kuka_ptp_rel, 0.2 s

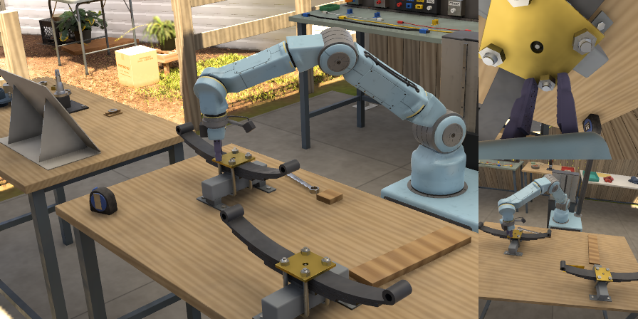R joints 18 45 -27 69 -4 84 -27, 587 -326 124, 0 0 -100, 66 75 0, 25. Torso joints 476. Camera 1645 1115 824, -57 -73 -37, -77 64 -7

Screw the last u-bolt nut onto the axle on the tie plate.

PTP_REL {A1 2.43, A2 -1.53, A3 5.38, A4 1.47, A5 -3.83, A6 -1.98, A7 -21.52}
